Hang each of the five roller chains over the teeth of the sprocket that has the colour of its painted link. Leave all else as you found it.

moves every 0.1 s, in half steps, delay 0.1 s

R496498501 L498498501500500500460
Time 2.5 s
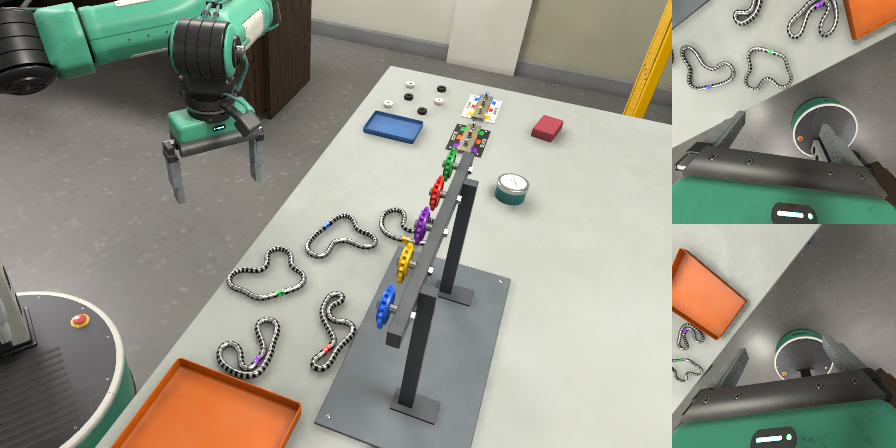C540 R406623337500600500414500448110e315581332 L461633428500600500414500449110e463597519

L507508502500508500460
L522526503500522500460
R498498501 L544554505500540500460
L559578508499554498465
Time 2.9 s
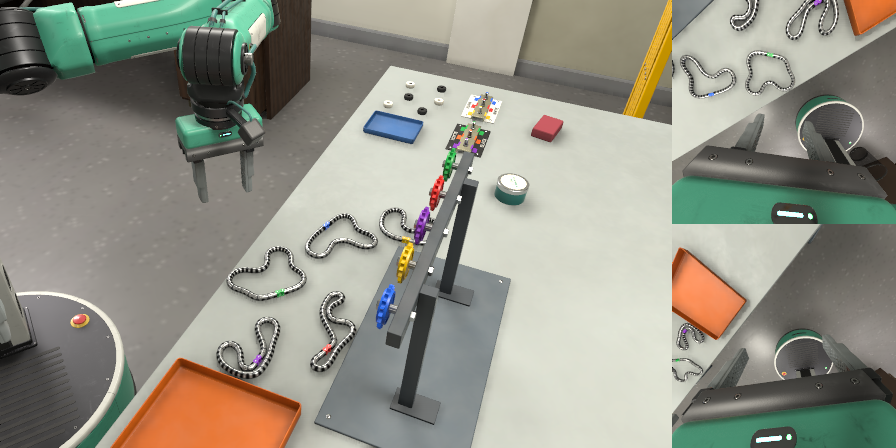C540 R406623338500600500414500448110e315581332 L466639428500600500407500463037e463599520

L559584508499554498500
L549576507499544498500
L531556505499530498500
L516532503499516498500
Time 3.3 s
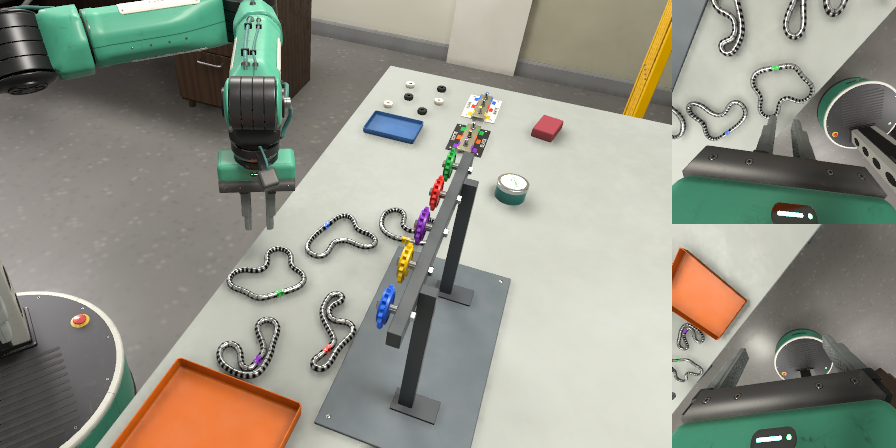C540 R407623338499600500414499448110e315581332 L476654429500600500400500492023e462602521

L507512502500508500500
hold
hold
hold
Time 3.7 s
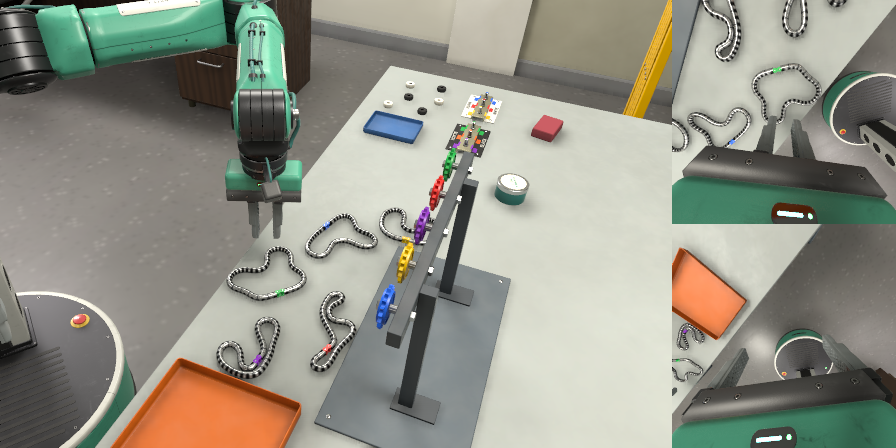C540 R406623337499600500414500448110e315581332 L477657429500600500400500497023e462602522

hold
hold
L494494500
hold
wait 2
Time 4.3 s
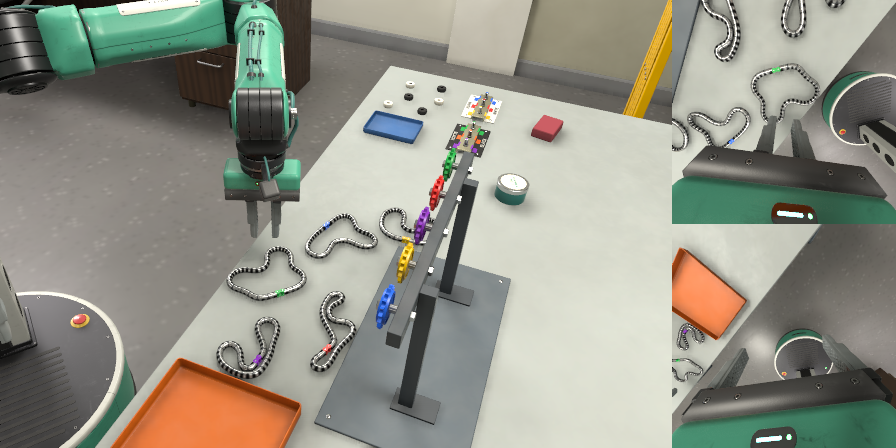C540 R406623337499600500414500448110e315581332 L477657429500600500400500497023e462602522

L497518505
L495538512
L495554516
L496558514499500498500
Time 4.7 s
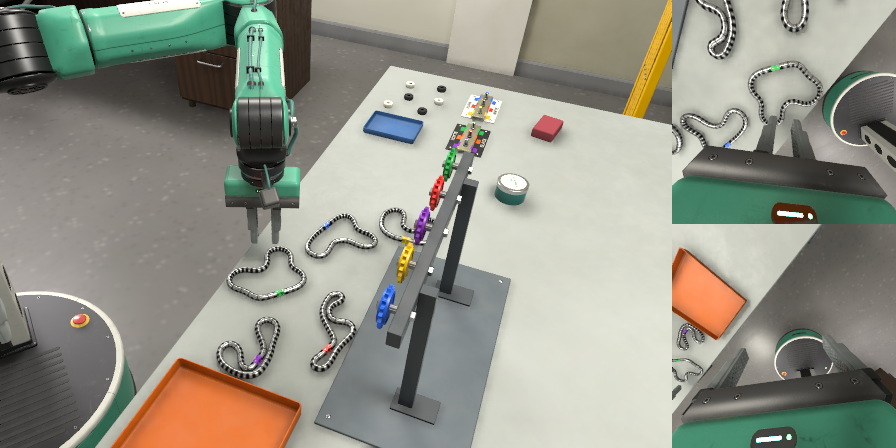C540 R407623337499600500414500448110e315581332 L477662430500600500400500497023e462603522

L497550509
L497538505
L496528501
L496524501
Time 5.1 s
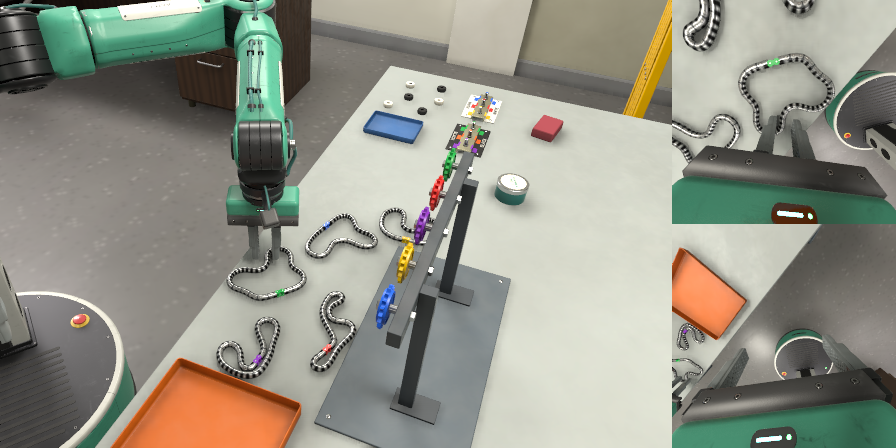C540 R407623338499600500414500448110e315581332 L477672432500600500400500497023e461605524

L498514501
hold
hold
hold
L498498501500500500478
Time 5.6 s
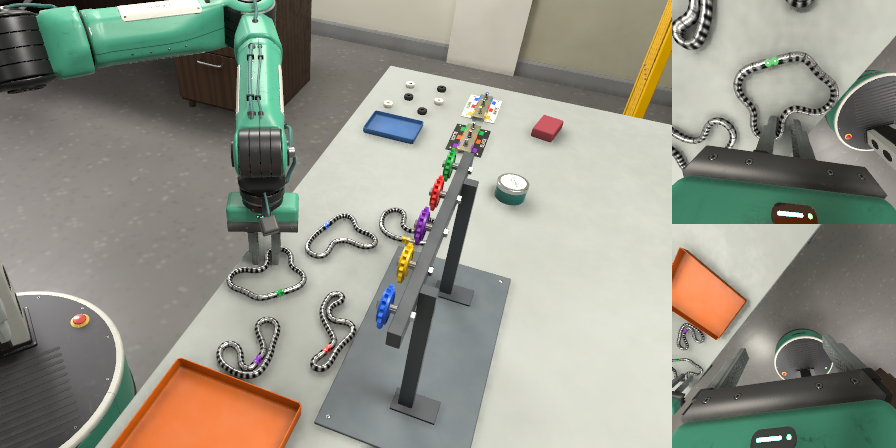C540 R406623338500600500414500448110e315581332 L476675432500600500400500497023e462605523

L498492501
L501468502
L504438501499500498500
L519408500498506494500
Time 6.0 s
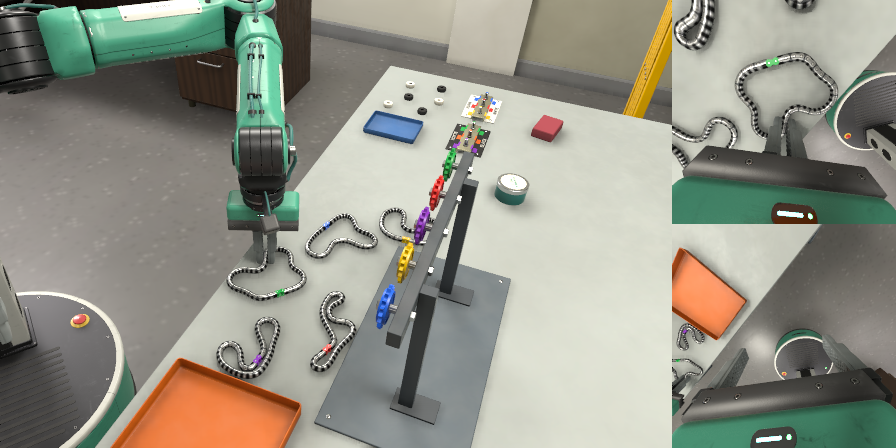C540 R407623337499600500414499448110e315581332 L477672432500600500400500497008e461605524

L539390498499512490500
L560384497498516488500
L577388496497520484500
L587394497496524482500
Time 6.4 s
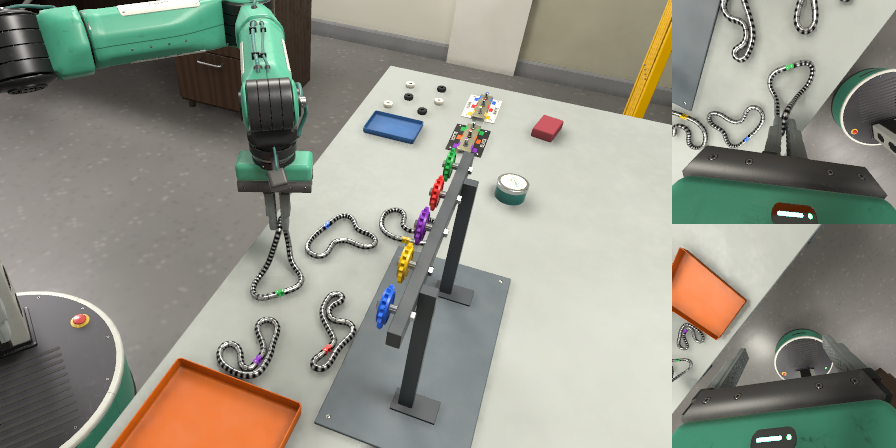C540 R406623337499600500414500448110e315581332 L487649431507600498400507506008e462603523

L592398498496526480500
L596400496496524480500
L597404496498520480500
L604412496498518480500
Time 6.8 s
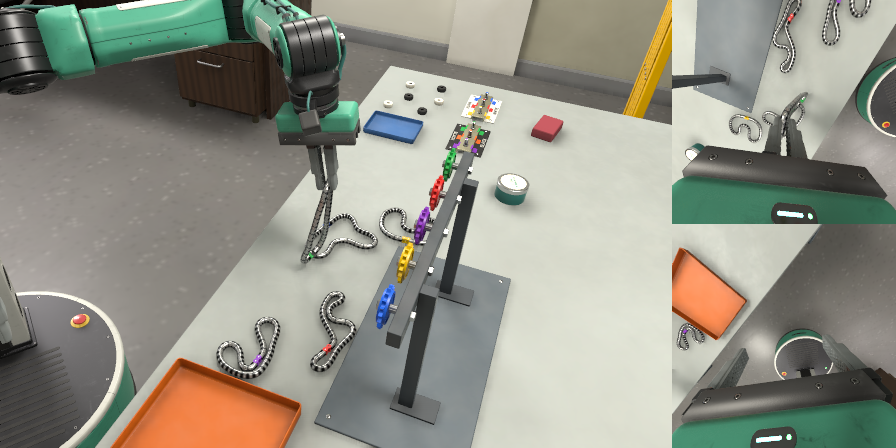C540 R407623338499600500414499448110e315581332 L504631431517598493404518521008e463600520

L608420496498516482500
L598436498499514484500e509460461
L584450498499512484500
L554466499498508488500
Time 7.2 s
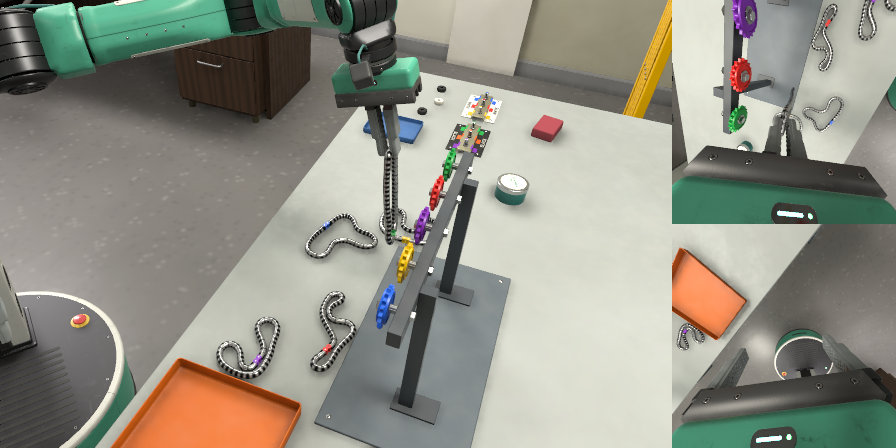C540 R407623337499600500414499448110e315581332 L526615430527596489410529532008e465593512

L529482499500504494500
hold
L501498502499500498500
hold
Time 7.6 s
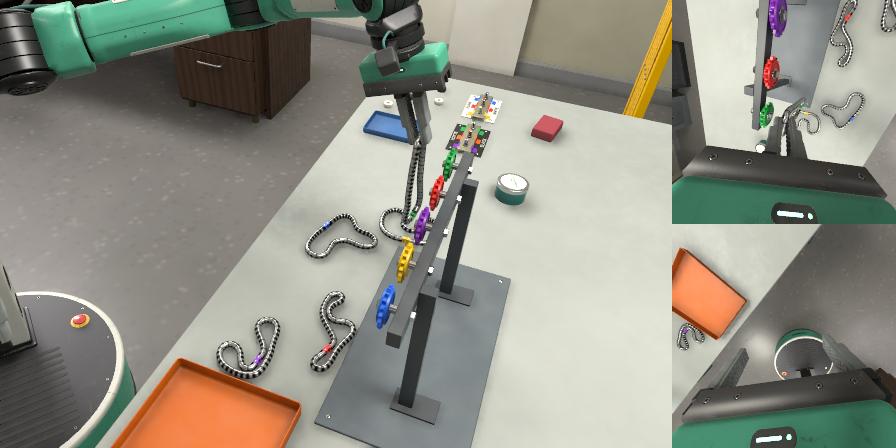C540 R407623338499600500414500448110e315581332 L534610430531594487413534536008e466590509

L496496501
hold
hold
hold
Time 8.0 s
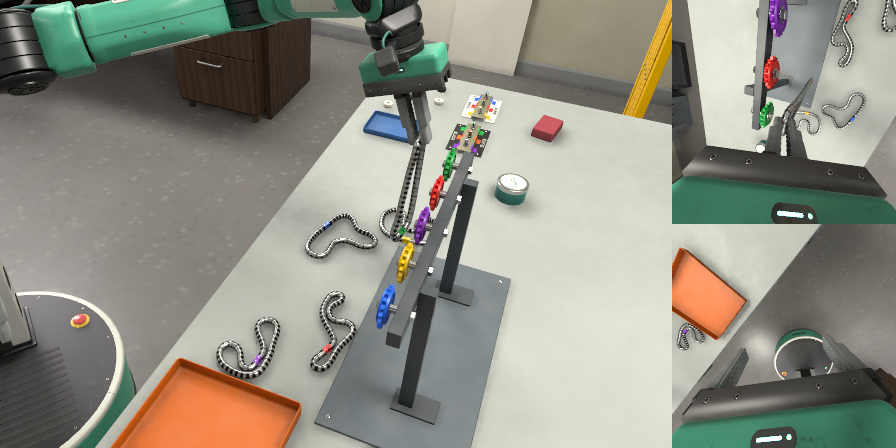C540 R406623337499600500414500448110e315581332 L534610430532594487413534536008e466590509

hold
hold
hold
hold
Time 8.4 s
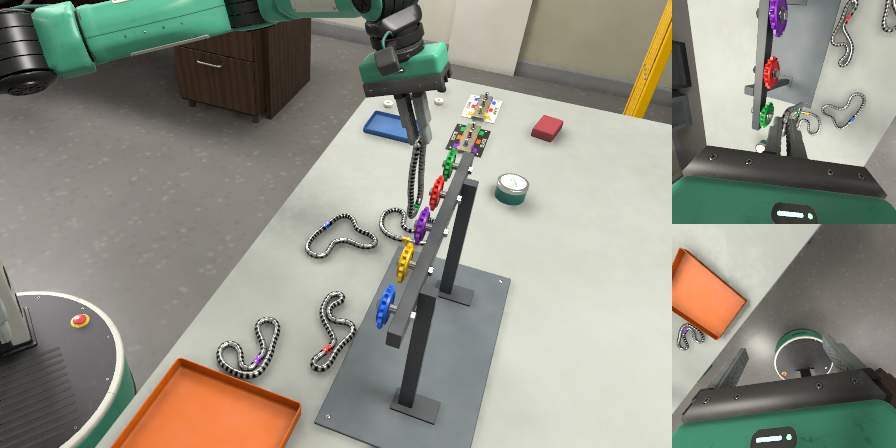C540 R407623337499600500414499448110e315581332 L534610430532594487413534536008e466590509

hold
hold
hold
hold
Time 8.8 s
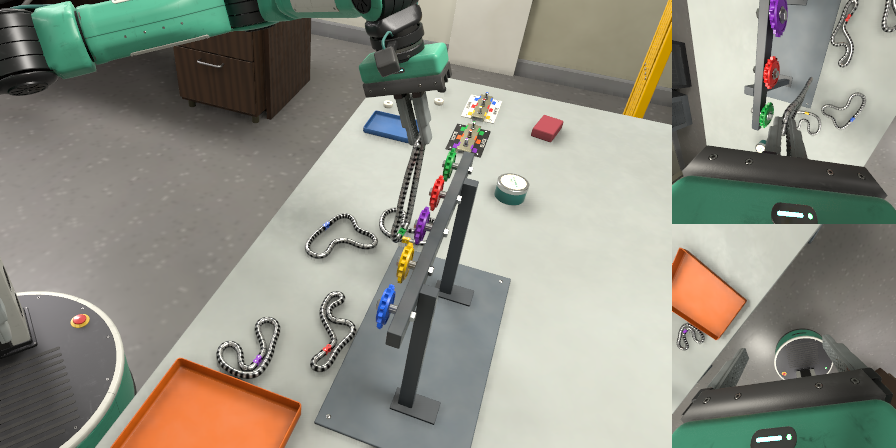C540 R407623337499600500414500448110e315581332 L534610430532594487413534536008e466590509

hold
hold
hold
hold
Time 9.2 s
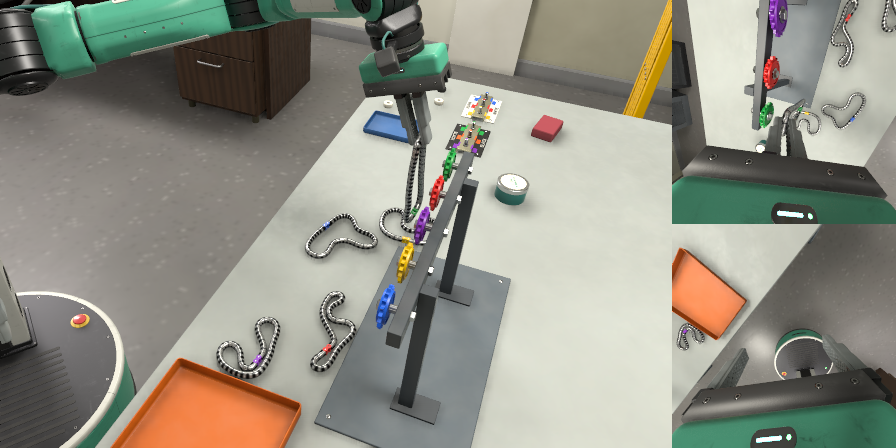C540 R407623337499600500414500448110e315581332 L534610430532594487413534536008e466590509

hold
hold
hold
hold
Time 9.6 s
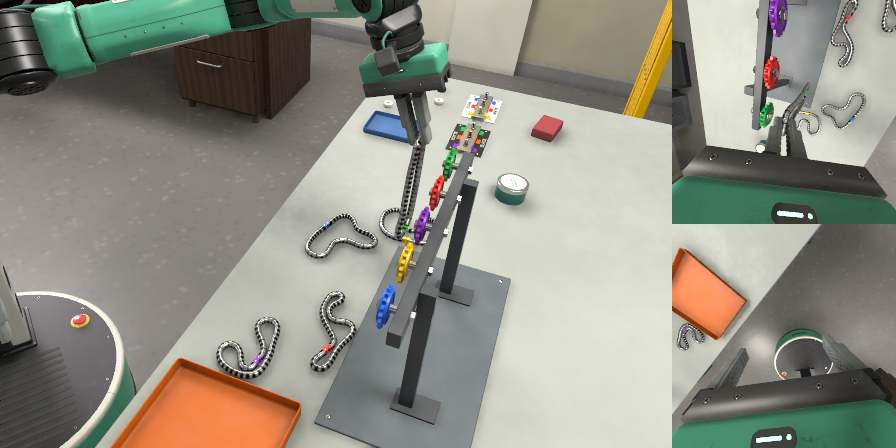C540 R407623337499600500414500448110e315581332 L534610430532594487413534536008e466590509

hold
hold
hold
hold
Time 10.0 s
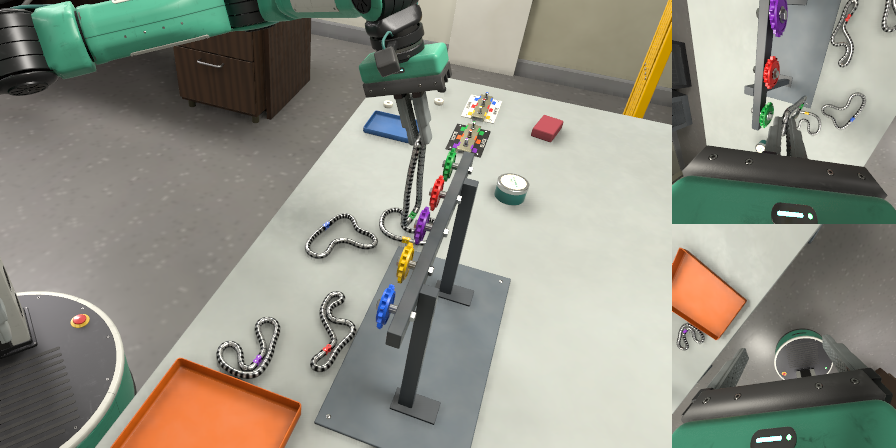C540 R407623337499600500414500448110e315581332 L534610430532594487413534536008e466590509

hold
hold
hold
hold
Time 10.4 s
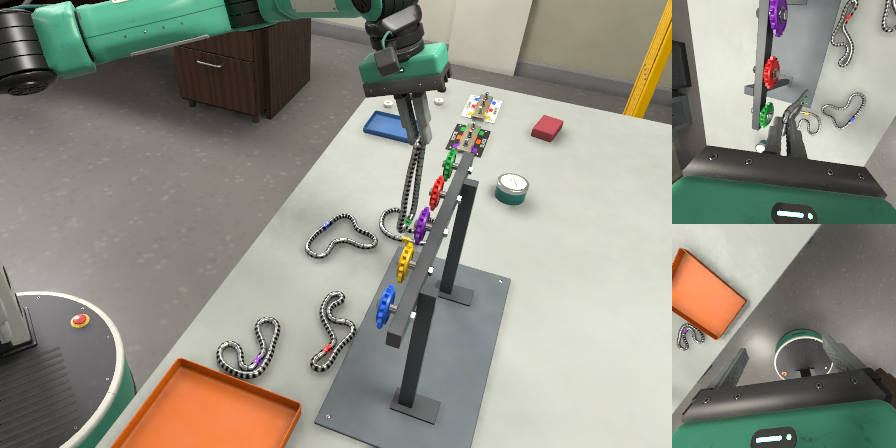C540 R407623337499600500414500448110e315581332 L534610430532594487413534536008e466590509

hold
hold
hold
hold
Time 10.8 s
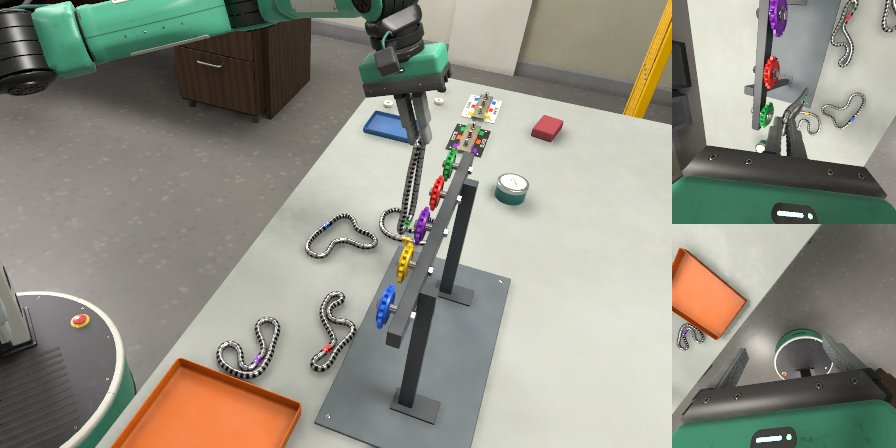C540 R407623337499600500414500448110e315581332 L534610430532594487413534536008e466590509

hold
hold
hold
hold
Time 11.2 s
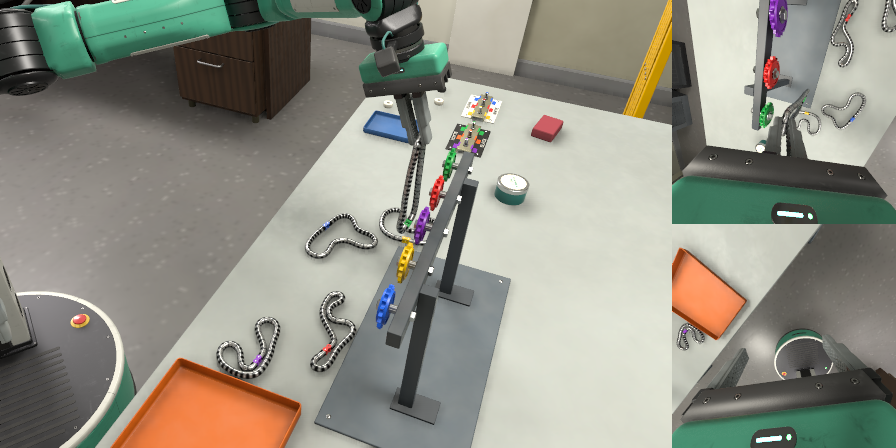C540 R407623337499600500414500448110e315581332 L534610430532594487413534536008e466590509

hold
hold
hold
hold
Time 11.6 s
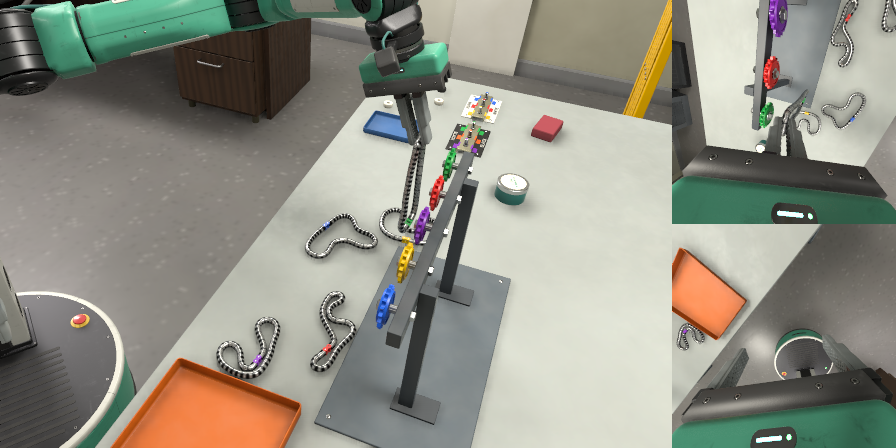C540 R407623337499600500414500448110e315581332 L534610430532594487413534536008e466590509

hold
hold
L508496493500484500500
L521494487500468500500
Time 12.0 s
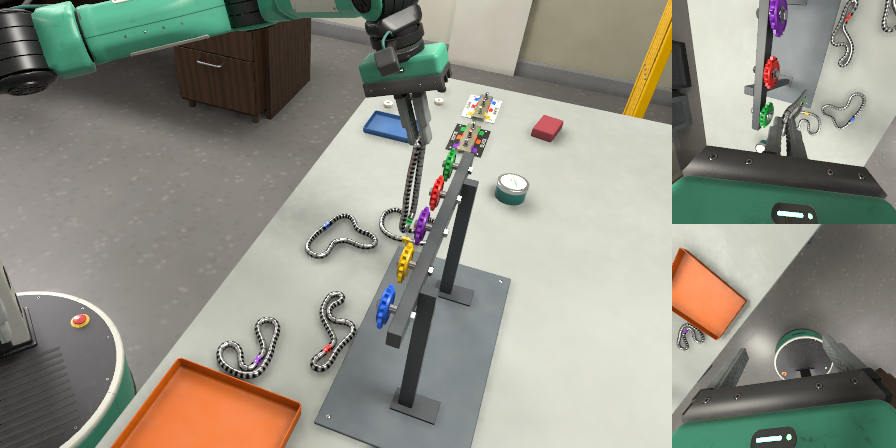C540 R407623337499600500414500448110e315581332 L534610430532594487413534536008e466590509

L528496483501460497500
L529496486501458497500
L523496493499460498500
L516494499499464498500
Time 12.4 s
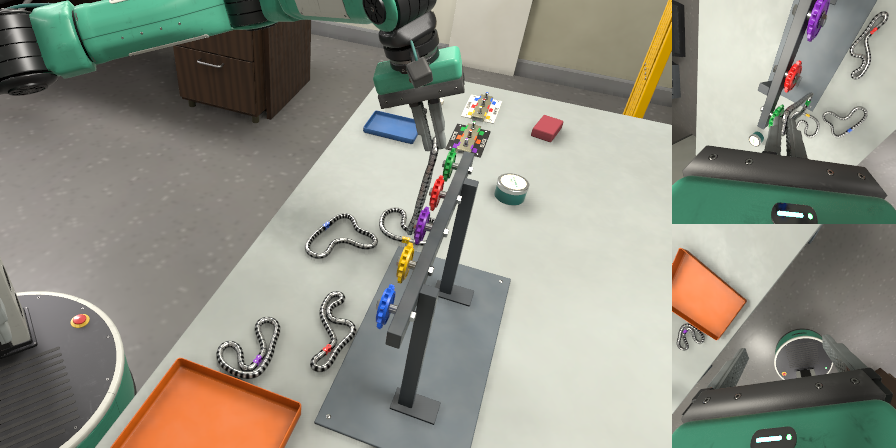C540 R407623337499600500414500448110e315581332 L540610426534594496407534512008e467586501

L511496509499476498500
L507496517
L506496525500502500500
L507496529500512500500
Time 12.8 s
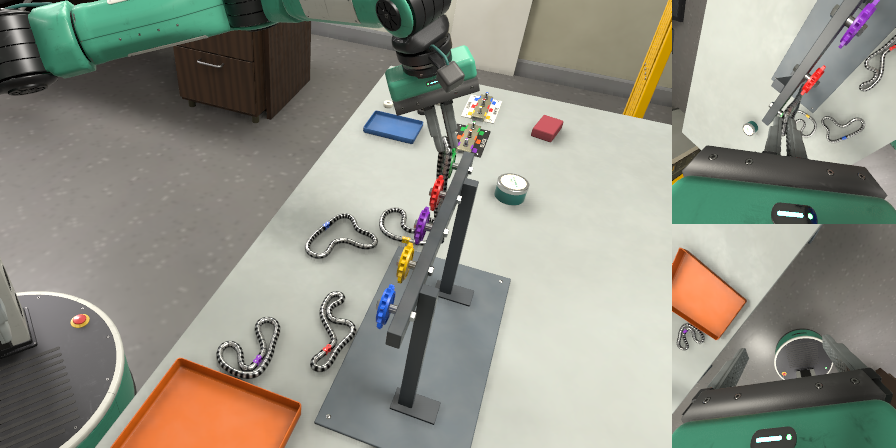C540 R407623337499600500414500448110e315581332 L543610428535594502406535495008e468584497

L511496526500528500500
L513496519500544500500
L509498510500552500500e497504516
L504500501500552500500
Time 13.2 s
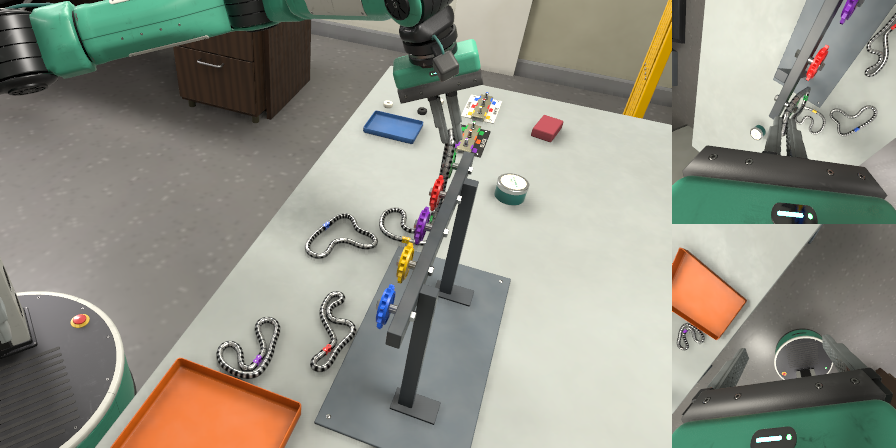C540 R406623338499600500414500448110e315581332 L546610432534594495407534513008e467587502

L496498487499534498500
L491502478500514500500
L489506480
L491508486
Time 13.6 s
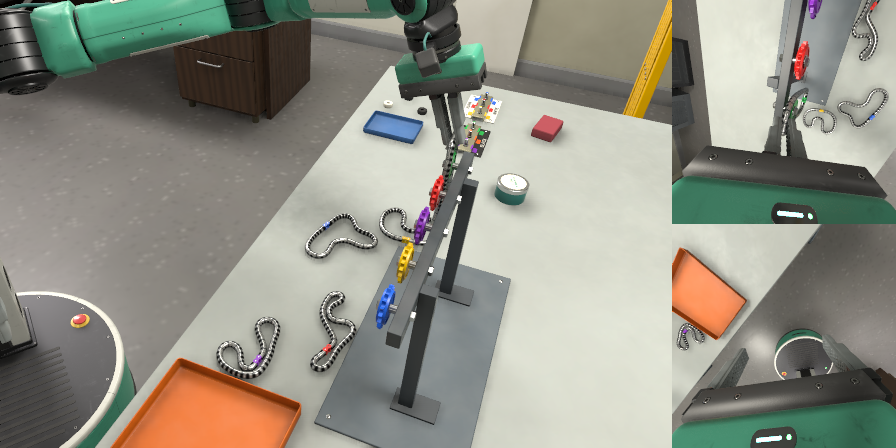C540 R406623338499600500414499448110e315581332 L546611430532594487413535536008e467587503

L494506496
L496500499
hold
hold
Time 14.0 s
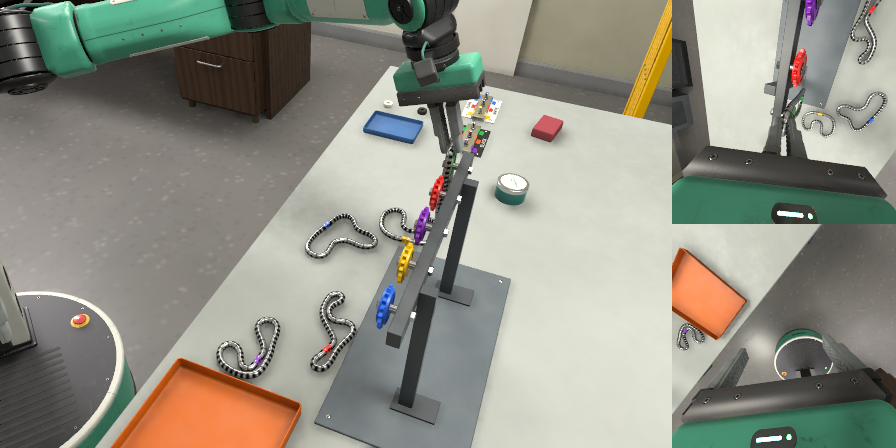C540 R407623338499600500414499448110e315581332 L546613429532594487413534536008e467587502

hold
hold
hold
hold
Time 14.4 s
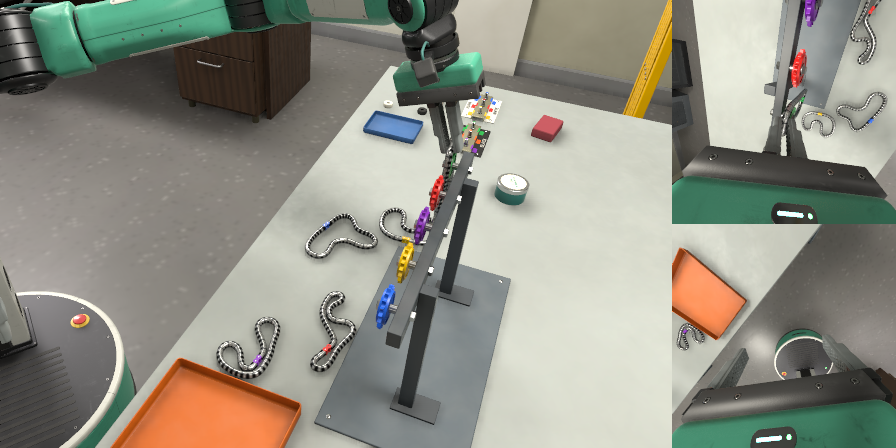C540 R407623338499600500414500448110e315581332 L546613428532594487413534536008e467587502

hold
hold
L496498501500500500514
hold
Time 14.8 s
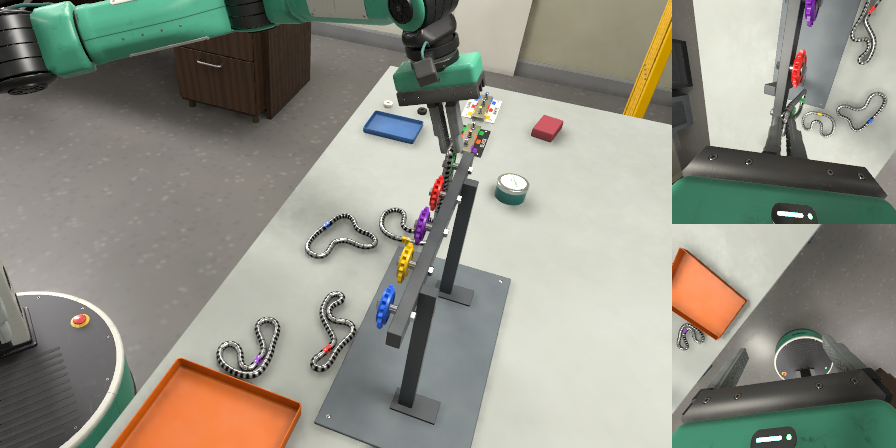C540 R407623338499600500414500448110e315581332 L546613428532594487413534536008e467587502

hold
hold
L489492504
L474482511
